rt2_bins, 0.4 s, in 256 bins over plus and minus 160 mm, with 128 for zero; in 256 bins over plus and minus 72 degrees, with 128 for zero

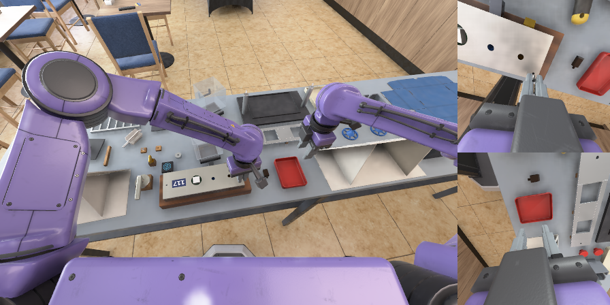R 447 -254 185, 0 0 -100, 98 19 0, 34. L 385 -44 110, 0 1 -100, 30 -95 -1, 8. Base. Head 0 57. Camera 120 0 682, 54 0 -84, 0 -100 0

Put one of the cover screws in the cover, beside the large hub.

0 128 128 128 128 128 128 163 128 128 128 128 128 128 255 128 128 128 128 128
